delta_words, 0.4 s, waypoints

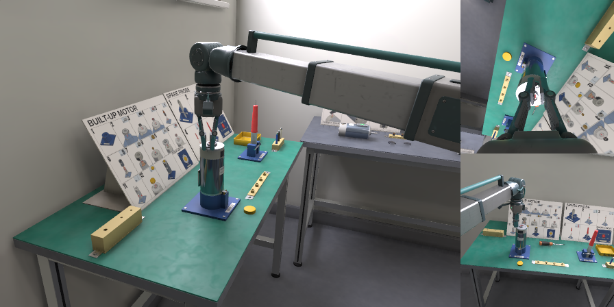R -54 288 844, 0 100 0, -100 0 -10, 8. Base. Camera 500, 1 35 94, 100 -2 0

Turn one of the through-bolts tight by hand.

R left 10 away 4 cw 64 close 1 B499500500
